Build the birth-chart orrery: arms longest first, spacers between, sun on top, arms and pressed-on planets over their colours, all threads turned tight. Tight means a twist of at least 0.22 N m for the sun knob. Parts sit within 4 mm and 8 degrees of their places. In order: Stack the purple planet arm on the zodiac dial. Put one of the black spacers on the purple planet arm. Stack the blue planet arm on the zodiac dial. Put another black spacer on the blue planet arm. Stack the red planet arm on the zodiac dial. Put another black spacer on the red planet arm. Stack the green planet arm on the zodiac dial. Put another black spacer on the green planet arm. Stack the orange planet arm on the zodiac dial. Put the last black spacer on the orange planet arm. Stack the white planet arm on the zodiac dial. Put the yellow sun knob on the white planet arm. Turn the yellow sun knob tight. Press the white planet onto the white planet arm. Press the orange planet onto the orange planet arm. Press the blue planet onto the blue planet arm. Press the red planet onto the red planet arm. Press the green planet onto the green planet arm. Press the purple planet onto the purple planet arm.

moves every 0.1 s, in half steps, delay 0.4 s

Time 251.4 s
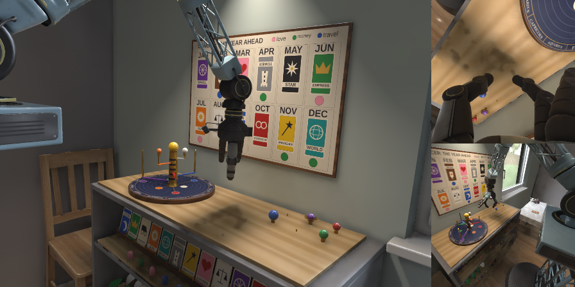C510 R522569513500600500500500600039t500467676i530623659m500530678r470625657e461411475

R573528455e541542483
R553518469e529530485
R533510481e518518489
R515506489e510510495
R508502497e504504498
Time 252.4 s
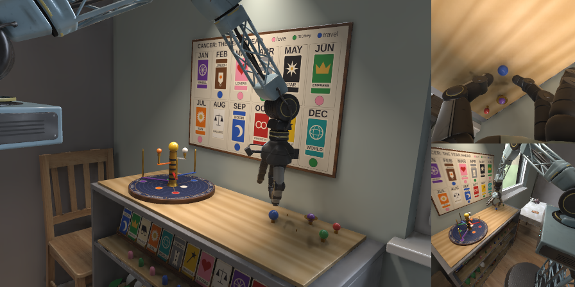C510 R552580495500600501501499600039t500467676i530623659m500530678r470625657e478426466

hold
R502522501
R503544503499500502500
R502558504
R503552503
R499538502
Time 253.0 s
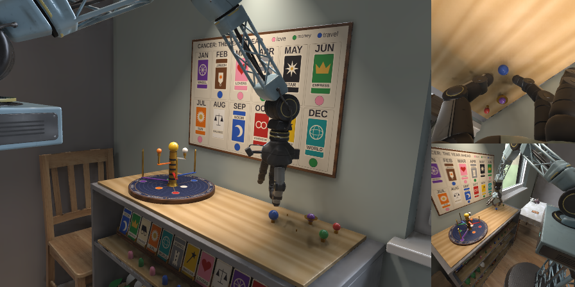C510 R552580495500600501501499600039t500467676i530623659m500530678r470625657e478427466

R500524500
R500514500
R500508500
R500502500
hold
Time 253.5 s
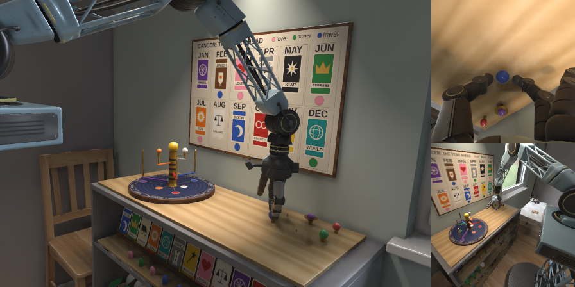C510 R552592496499600500501500600039t500467676i530623659m500530678r470625657e482436468

hold
Rt500503500i500502498m500496500
Rt500506500m500495500
Rt500510500m500495500
Rt500504500m500495500
Rt500499500m500495500
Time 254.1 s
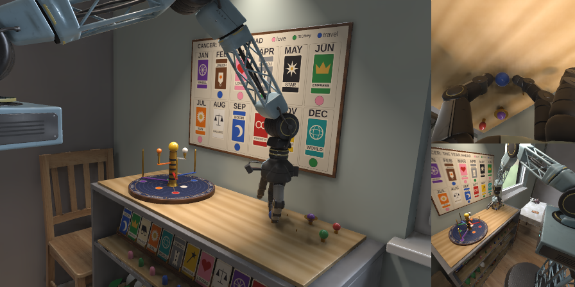C510 R552594495500600500501500600038t500468676i530623659m500529678r470625657e483436468

R500500500t500502499i500502498m500494498
Rt500507498i500499501m500490496r500496504
R498498499t500511497i500494505m500487495r500491507
R500484500i500492506r500491507
R500470500t500511497i500491507m500487496r500492506
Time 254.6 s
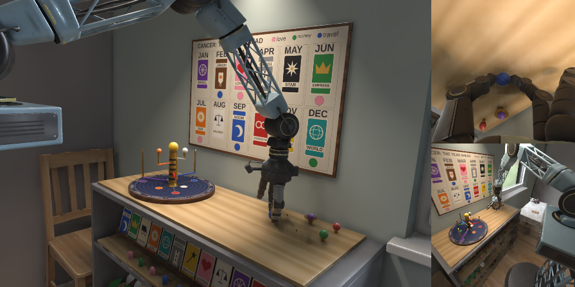C510 R552594496500600500501500600029t500472676i530622660m500524678r470625657e483436468

R500460500i500492505r500492506
R498462499i500493505r500492505
R500470500m500486495r500492505
R500480500i500494504r500492505
R500490500i500498501r500492505
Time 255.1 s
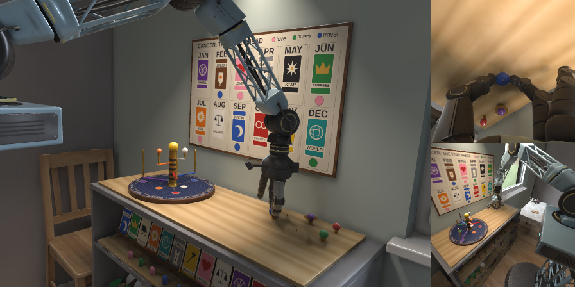C510 R553590495500600500501500600027t500473676i530613667m500523678r470614665e482434468

R500492500r500493504
Ri500499500
Ri500497501
Ri500496502r500498501
Ri500495502
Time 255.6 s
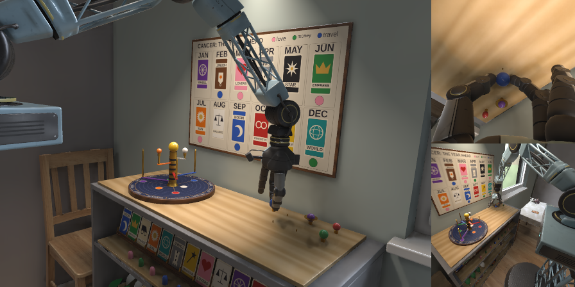C510 R553584495500600500501500600027t500474676i530605672m500524678r470601674e480429467

R497498503i500495503
R483490523500496500500
R467482545500492500500i500496502r500499500
R448472569500488500500i500499500
R439468580500486500500
R437466586500484500500i500499500r500498501
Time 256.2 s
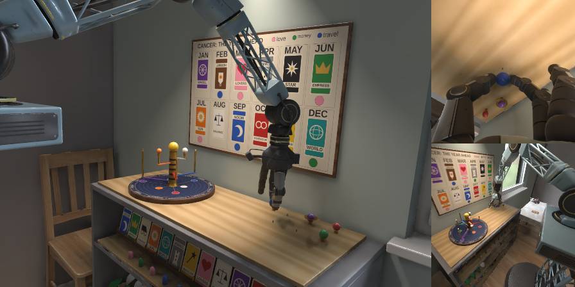C510 R552583496500600500500500600027t500474676i530599675m500524678r470598675e480429467

R438466587500484500500
R436468587500482500500
R436466587500482500500
R436466587499484502500e451480542
R437466588499484502500
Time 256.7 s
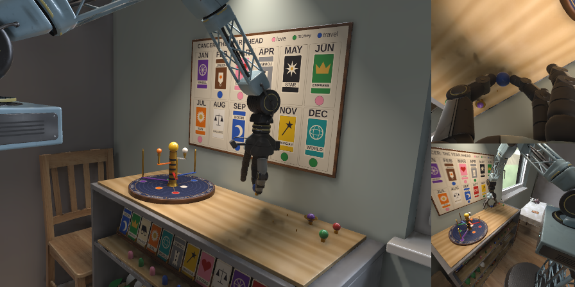C510 R537575516500600500487500599027t500474676i530596676m500524678r470596676e469421476

R437466588500484500500
R437466586500484500500
R437466586500484500500
R437466586500482500500
R436466587502484501500
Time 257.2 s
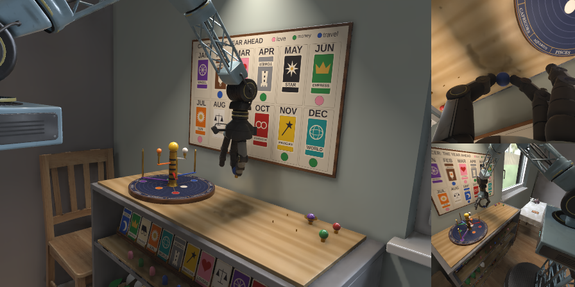C510 R522568536500600499474500597027t500474676i530595676m500524678r470595677e459417484

R437466586502484501500
R437466586500484500500
R437468586500482500500
R436466590500482500500e459504536
R437468586500484500500
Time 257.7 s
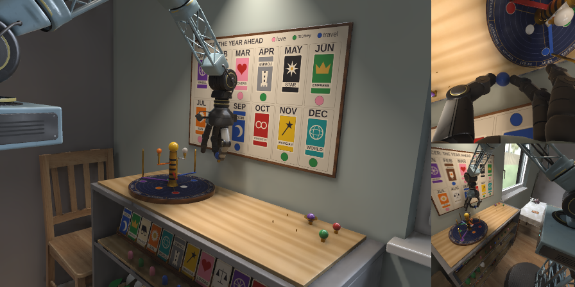C510 R504558561500600500459500591027t500474676i530595676m500524678r470595677e447414493

R443470578500486500500
R454476563502488501500
R468482544502492501500
R479488527500494500500
R490492515
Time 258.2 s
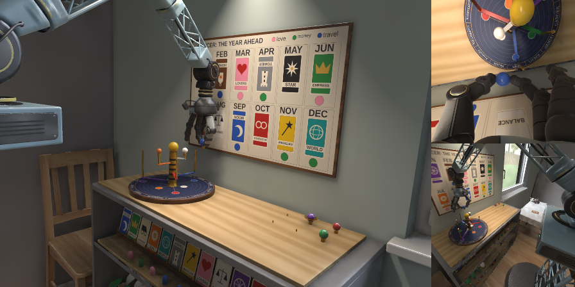C510 R488550582500600499446501584027t500474676i530595676m500524678r470595677e437415502

R495496509
R500498503502500501500
hold
hold
hold
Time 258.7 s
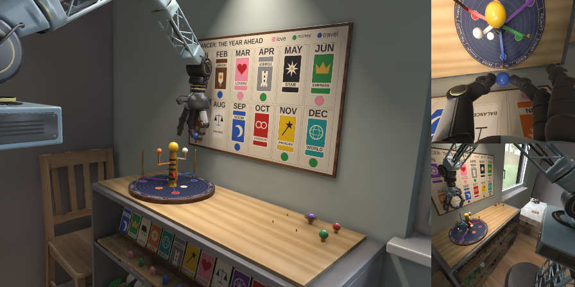C510 R483547589500600499442501582027t500474676i530595676m500524678r470595677e435416504

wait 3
R497522497t500516494i500502499m500477491r500503498
R494542495t500524490m500465484
R494546495t500525489i500501500m500464482r500501499
R497530497t500525489i500499500m500463482
R498516499r500498501
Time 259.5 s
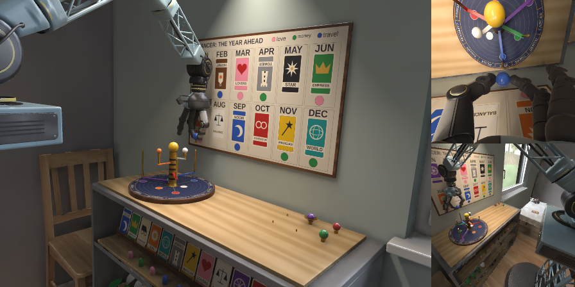C510 R483548589500600500442500582026t500474676i530596676m500523678r470595676e435416504

R500510500t500525490m500462482
R500506500
Rt500526489i500499501m500461481
hold
hold
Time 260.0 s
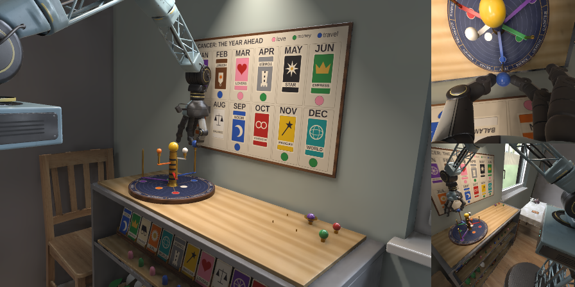C510 R482556589500600500442500582025t500475675i530595676m500523678r470596676e436419506

R500502500
R500504500
R500508500
R500514500
R500518500
R498520499
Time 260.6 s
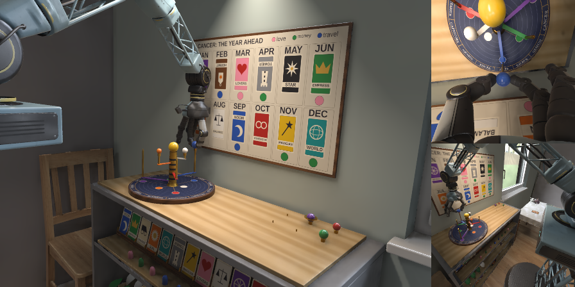C510 R482556589499600500442500582025t500475675i530594677m500523678r470595676e436420506

R498520499
Rm500459480
Rt500526489m500459479
hold
hold
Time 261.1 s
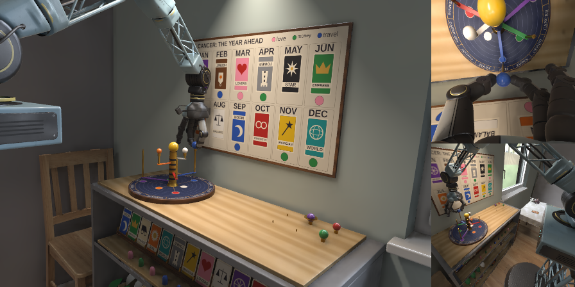C510 R482557589500600500442500582025t500475675i530594677m500523677r470595676e437420506

R498510499
R498502499
R498498499
R498494499
hold
hold
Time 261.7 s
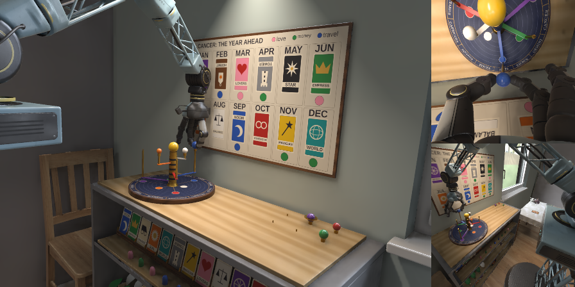C510 R482557589500600500442500582025t500475675i530594677m500523677r470595676e437420506

Rt500514495m500478492
Rt500501500m500499500
Rt500499500m500501500
hold
R500498500t500500499m500500499
R500494500t500499499
R500472500t500496500i500502499m500504500r500502499
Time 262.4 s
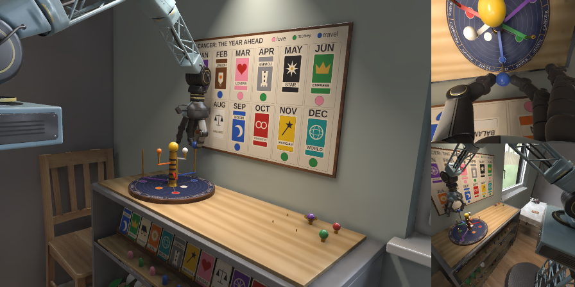C510 R482556589499600500442500582028t500473676i530594677m500524678r470595676e437420506

R504446495t500494500i500516492m500505500r500515492
R525440477t500496501i500517491r500517491
R549456452500498500500i500516490r500516490
R570488434i500513491r500515489
R580512426500498500500i500513490r500513490
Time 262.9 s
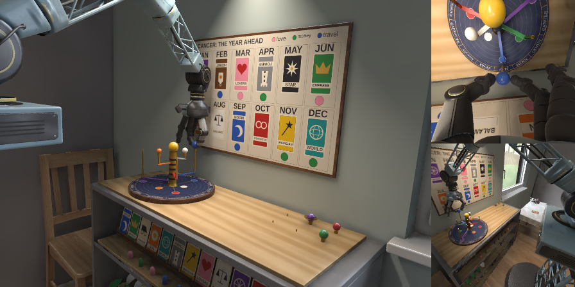C510 R482553589499600500442500582033t500471675i530595676m500527678r470596675e436417504

R582526423i500510492e542504473
R584528424500498500500r500505496
R581528422i500504496
R583528421498498499500
R582526423
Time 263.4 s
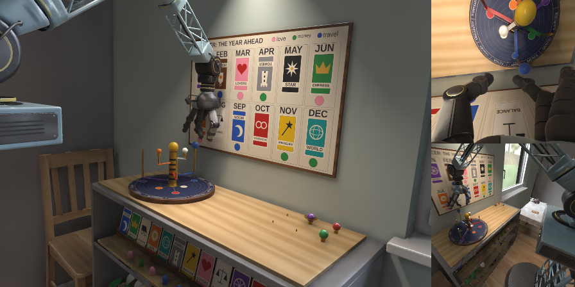C510 R495547577500600500441500581040t500467676i530619662m500530678r470620661e441413497

R581526424500498500500i500504496
R582526423500496500500
R583526421
R582528423
R581528424501498498500
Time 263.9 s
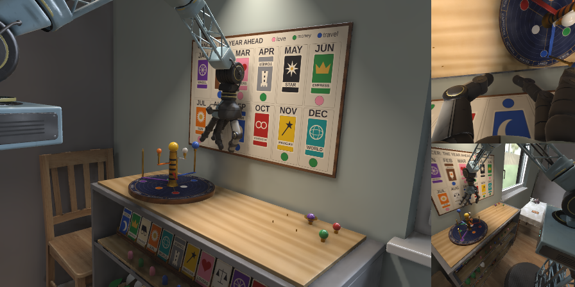C510 R516554557500600500440500580040t500467676i530622660m500531678r470625657e453415489

R581526424
R582526423500498500500
R582526423500498500500
R582528423e543536466
R582528423500498497500
